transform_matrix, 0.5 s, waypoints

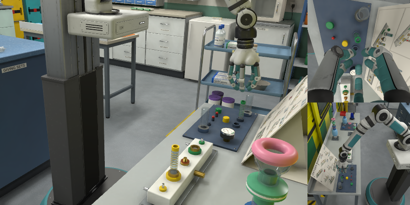R 630 74 156, 11 1 -99, 57 -82 6, 30, tips 0 -23 147, 22 -7 147, 14 19 146, -14 19 147, -22 -7 147. Base. Camera 720 -1065 515, -35 86 -38, 92 39 4
matrix: 0.816 0.568 0.112 0.630 0.570 -0.821 0.009 0.074 0.097 0.057 -0.994 0.156; gripper: 0.030; thumb: 0.000 -0.023 0.147; index: 0.022 -0.007 0.147; middle: 0.014 0.019 0.146; ring: -0.014 0.019 0.147; little: -0.022 -0.007 0.147
base: 0.000 0.000 0.000

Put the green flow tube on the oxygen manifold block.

matrix: 0.799 0.602 -0.002 0.635 0.602 -0.799 -0.002 0.106 -0.003 0.000 -1.000 0.153; gripper: 0.029; middle: 0.014 0.018 0.147; ring: -0.014 0.019 0.146
base: 0.000 -0.001 0.000
